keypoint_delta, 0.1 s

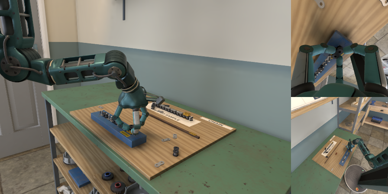R -34 313 613, 0 100 0, -69 0 -72, 21, tips 0 -20 136, 16 9 136, -16 9 136. Base. Camera 368, 1 30 96, 100 -3 0

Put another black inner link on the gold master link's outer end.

R500505500490499489510499511t500504498i499498499m501497499 B500500500
